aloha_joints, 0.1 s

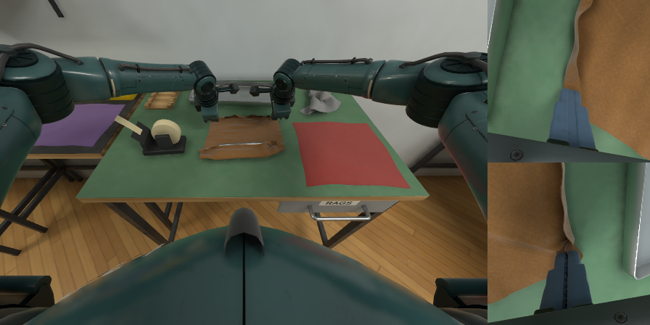R joints 95 18 -110 64 82 -58 -43, 663 -115 837, 43 0 -90, 90 10 43, 1. L joints 97 18 -113 69 81 -57 -27, 649 108 838, 44 0 -90, -89 -10 -44, 0. Torso joints 304. Base. Head 0 50. Camera 106 0 1227, 64 0 -77, 0 -100 0
[1.687, 0.322, -1.964, 1.211, 1.414, -0.996, -0.469, 0.00, 1.655, 0.307, -1.928, 1.121, 1.430, -1.008, -0.756, 0.01, 0.304, 0.000, 0.000, 0.000, 0.001, 0.872]

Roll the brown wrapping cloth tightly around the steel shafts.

[1.689, 0.323, -1.963, 1.212, 1.415, -0.998, -0.470, 0.14, 1.650, 0.303, -1.930, 1.115, 1.429, -1.006, -0.758, 0.00, 0.303, 0.000, 0.000, 0.000, 0.003, 0.872]
